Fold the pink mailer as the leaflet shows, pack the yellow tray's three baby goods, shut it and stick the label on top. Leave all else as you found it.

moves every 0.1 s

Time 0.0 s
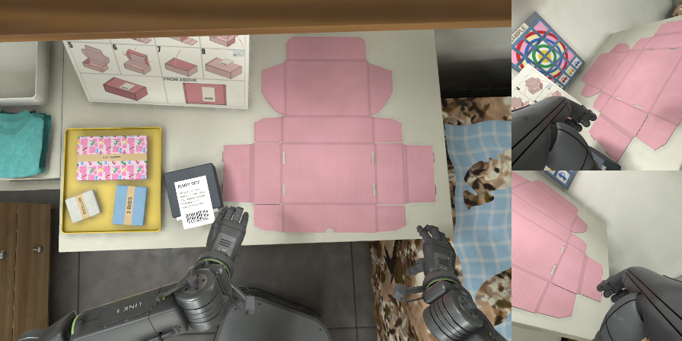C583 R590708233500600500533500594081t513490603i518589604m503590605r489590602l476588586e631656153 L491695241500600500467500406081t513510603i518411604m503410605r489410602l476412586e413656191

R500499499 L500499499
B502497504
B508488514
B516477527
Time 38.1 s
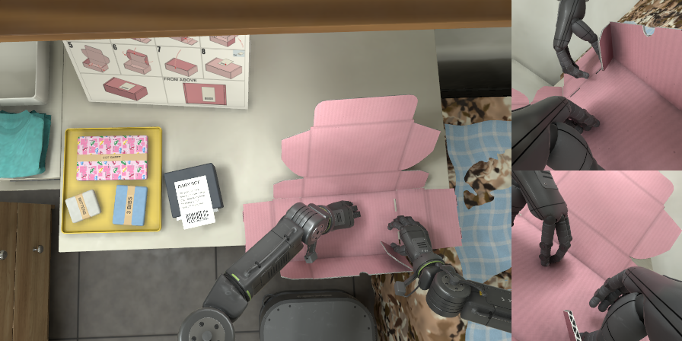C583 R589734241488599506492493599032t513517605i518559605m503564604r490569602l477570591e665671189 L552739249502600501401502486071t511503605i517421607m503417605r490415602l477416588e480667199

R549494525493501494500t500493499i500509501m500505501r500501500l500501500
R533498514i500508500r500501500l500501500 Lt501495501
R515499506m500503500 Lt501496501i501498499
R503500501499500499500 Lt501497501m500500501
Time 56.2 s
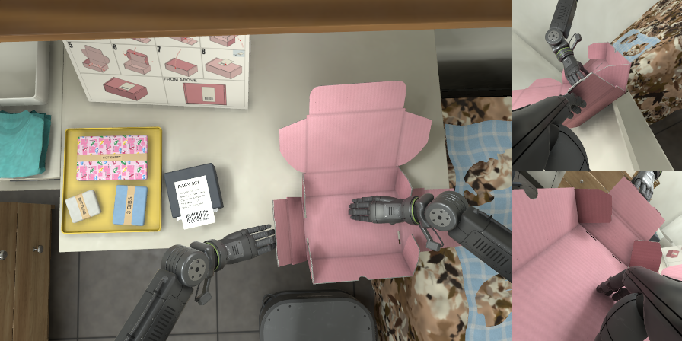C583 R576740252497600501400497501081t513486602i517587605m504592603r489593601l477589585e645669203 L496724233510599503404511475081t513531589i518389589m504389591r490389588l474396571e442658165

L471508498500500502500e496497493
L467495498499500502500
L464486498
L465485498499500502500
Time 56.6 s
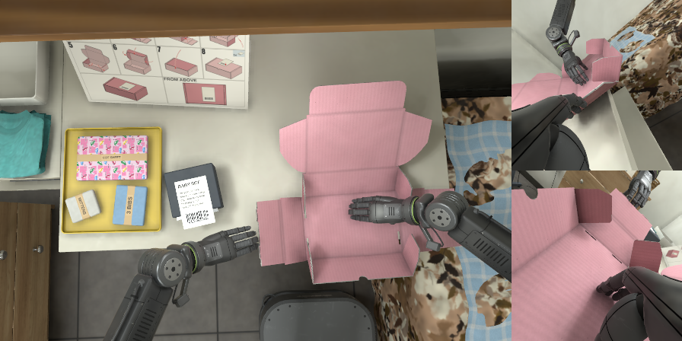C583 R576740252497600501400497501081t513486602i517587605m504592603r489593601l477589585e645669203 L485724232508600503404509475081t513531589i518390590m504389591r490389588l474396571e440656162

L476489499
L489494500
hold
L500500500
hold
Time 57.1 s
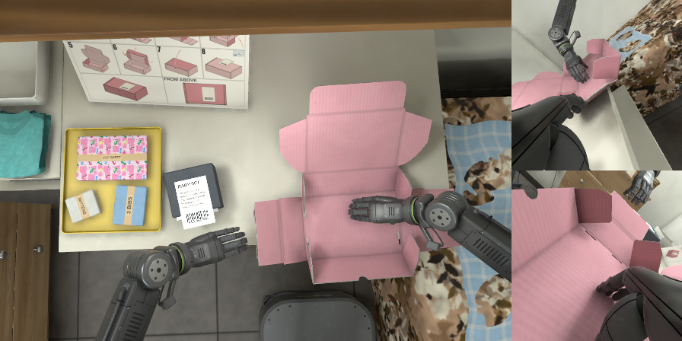C583 R576740252497600501400497501081t513486602i517587605m504592603r489593601l477589585e645669203 L479721231507600502403508475081t513531589i518390590m504389591r490389588l474396571e439655160

L504498500t500498503i500504503m500503503r500503502l501502503
L520488500500499502500t500497503i500502501m500501500r500505504
L538477500499498504500t500491506i500506503m500503501
L552471500499497505500t500497502i500503502m500504502r500502502
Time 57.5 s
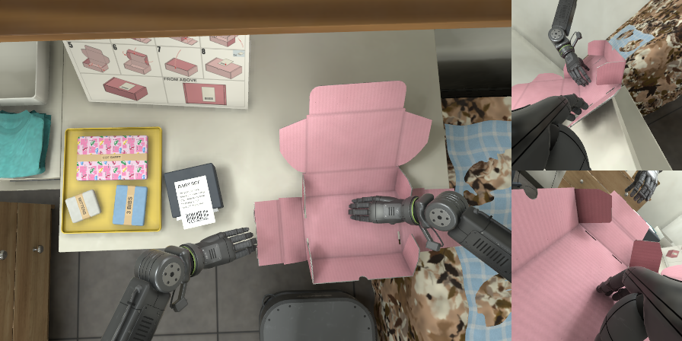C583 R576740252497600501400497501081t513486602i517587605m504592603r489593601l477589585e645669203 L487716231504600502404504474081t513526593i518394592m504391592r490394591l475398573e439653160

L557471500498496506500t500495504i500504503m500503502e506489517
L561479500498496507500t500487507i499507504m500505502e510491524
L563488500497495508500t500502499i500499499m500499500e516493533
L565497501497495509500t500495503i500503502m500502502e523495541
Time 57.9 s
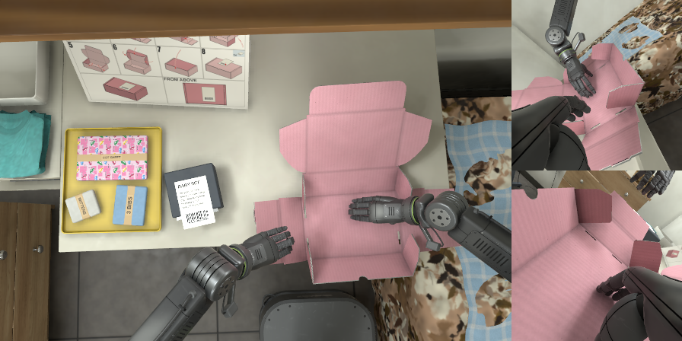C583 R576740252497600501400497501081t513486602i517587605m504592603r489593601l477589585e645669203 L508709231495600499405495469081t513521597i517398595m504394594r490394592l475398574e443650168

L565501501496494510500t500508495i500496498m500499501e529498545
L566503501496494510500e536499548
L564506499496494511500e542500548
L554514492495493513500e542501542
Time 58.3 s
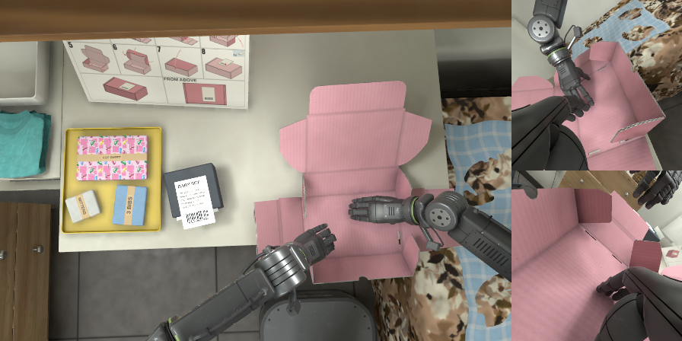C583 R576740252497600501400497501081t513486602i517587605m504592603r489593601l477589585e645668203 L530711231481598493409480463081t513526593i517395594m504394595r490394592l475398574e454650185

L542523484494492515500e540503535
L533529478493492516500e540506530
L529532477492492516500e541508527
L523536483493494513500
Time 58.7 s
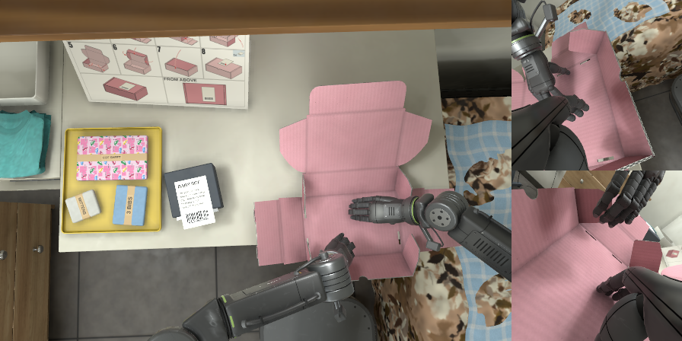C583 R576740252497600501400497501081t513486602i517587605m504592603r489593601l477589585e645668203 L542721224464591481419459457081t513526593i517395594m504394595r490394592l475398574e469651197

L516539490495495509500
L508533499
L502522505
L499510510
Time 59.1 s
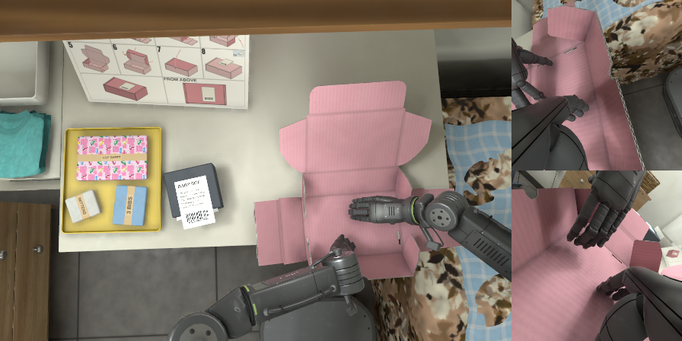C583 R576740252497600501400497501081t513486602i517587605m504592603r489593601l477589585e645668203 L545731223459588477423453456081t513526593i517395594m504394595r490394592l475398574e477657201

L499504513
L499500515
L499499515
L499499515
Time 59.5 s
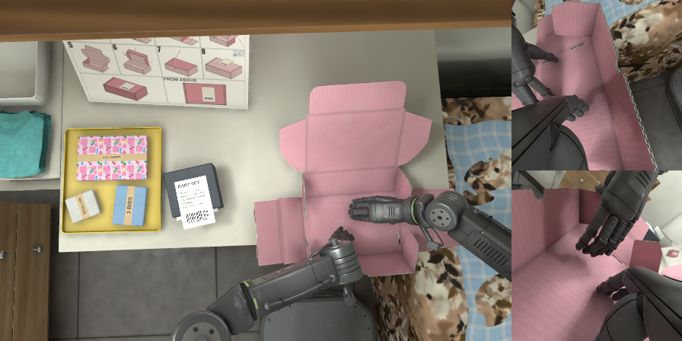C583 R576740252497600501400497501081t513486602i517587605m504592603r489593601l477589585e645668203 L544731228460589477423453456081t513527593i517395594m504394595r490394592l475398574e479658201

L499501515
L499502515t499500501
L499502515
L499504514
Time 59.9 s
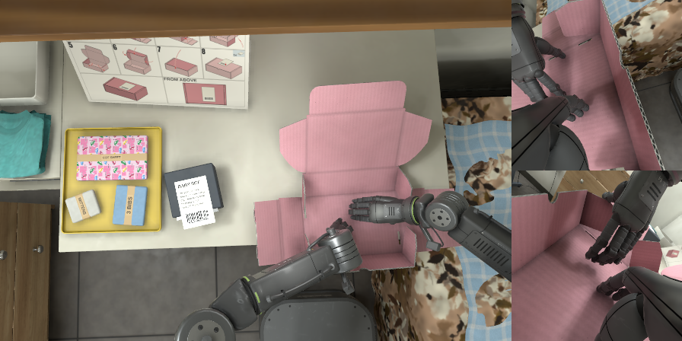C583 R576740252497600501400497501081t513486602i517587605m504592603r489593601l477589585e645668203 L544732233460588477423453456081t513527593i517395594m504394595r490394592l475398574e481658202

L499505514500500501500
L499507514t498499500
L499507513500500502500
L499506509
